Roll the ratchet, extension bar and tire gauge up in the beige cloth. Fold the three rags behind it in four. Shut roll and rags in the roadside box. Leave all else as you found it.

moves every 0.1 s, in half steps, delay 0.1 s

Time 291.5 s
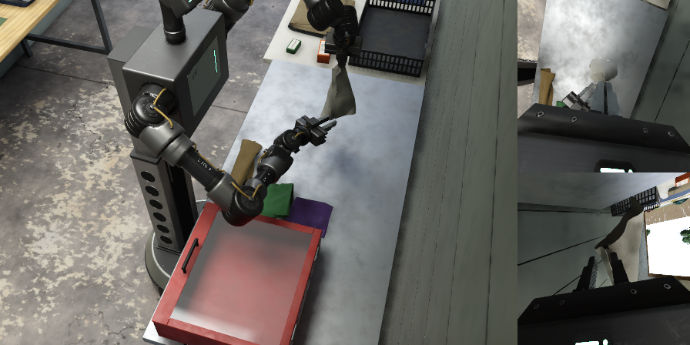C550 R558837590574518565434500575025e482820486 L562783600507595530597500476002e519698628

R517500516e515494517
R517500516e513496517
R517500514e510498519
R517500514e511498517
R517500516e510498519
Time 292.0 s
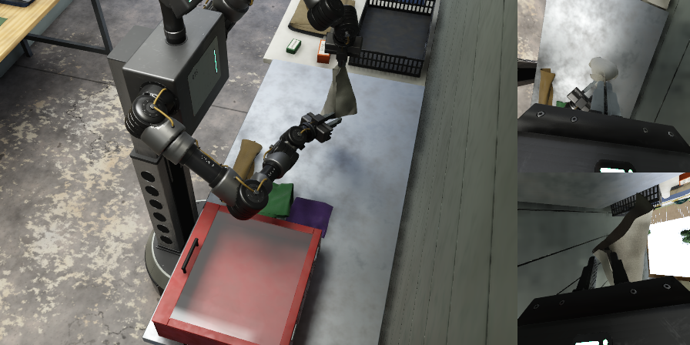C550 R563837594574518565434500576025e485819491 L562783600507595530597500476002e519698628

R515500515e511498517
R509498509
hold
hold
hold
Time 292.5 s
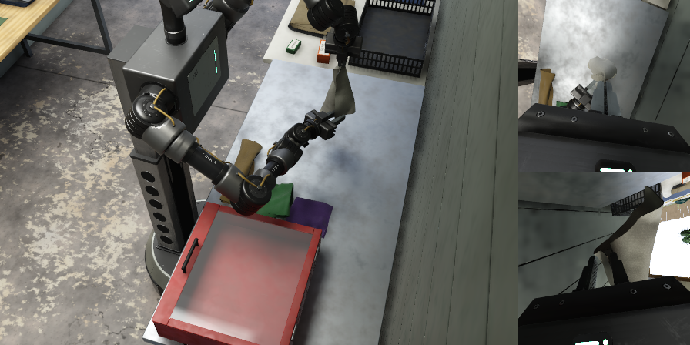C550 R566837597574518565434500575025e487819494 L562784600507595530597500476002e519698628

R500500500
hold
hold
hold
hold
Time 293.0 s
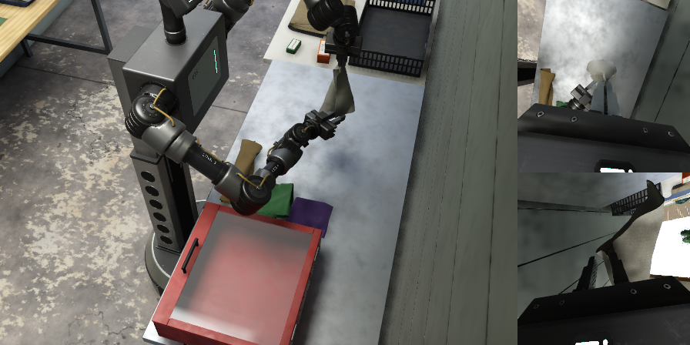C550 R566837597574518565434500576025e487819494 L562784600507595530597500476002e519698628

hold
hold
hold
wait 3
R498500502500500498493
R498500502500500498487
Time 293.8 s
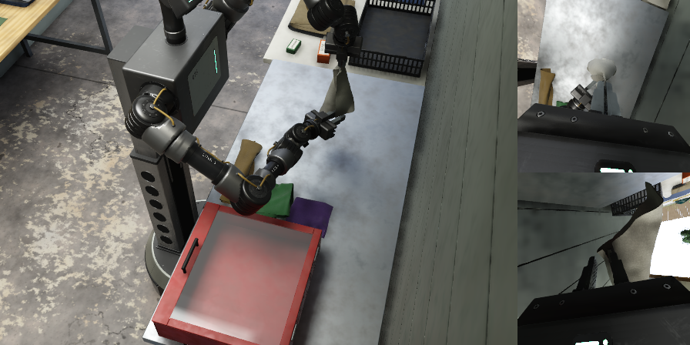C550 R566837597574518565434500576025e487819494 L562784600507595530597500476002e519698628

R498500504500500500500
R498498504500500500496
R496498504
R496500504500500500495
hold
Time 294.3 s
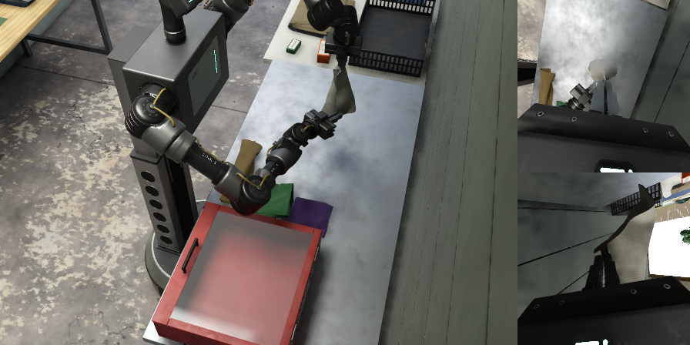C550 R565837597574517565434500576005e487820494 L562784600507595530597500476002e519698628

R498500504
hold
hold
hold
hold
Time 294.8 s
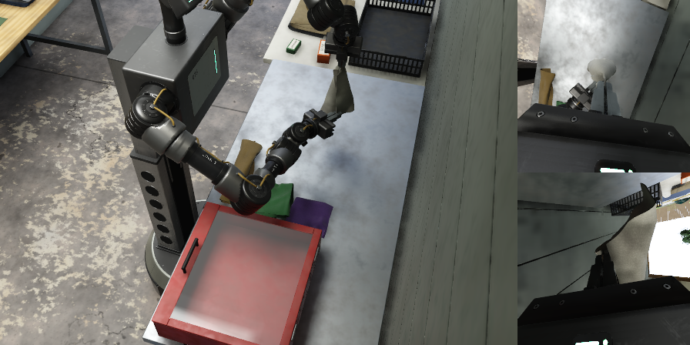C550 R565837598574518565434500576002e487820495 L562784600507595530597500476002e519698628

hold
hold
hold
hold
hold
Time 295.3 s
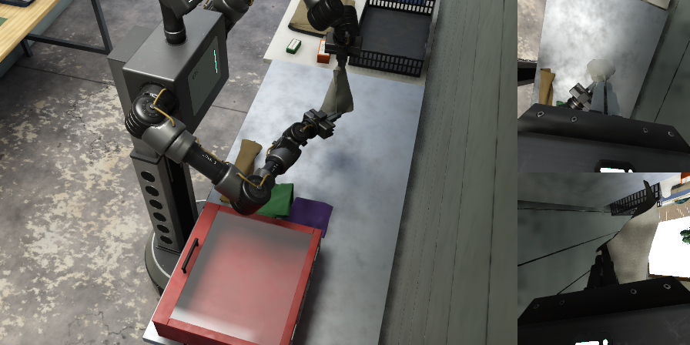C550 R565837598574518565434500576002e487820495 L562784600507595530597500476002e519698628

hold
hold
hold
hold
hold
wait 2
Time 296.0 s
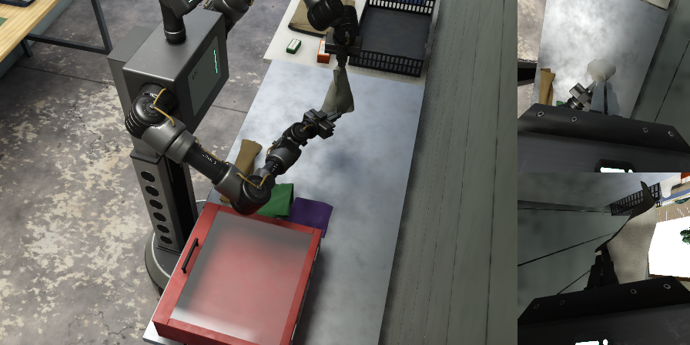C550 R565837598574518565434500576002e487820495 L562784600507595530597500476002e519698628

hold
hold
hold
hold
hold
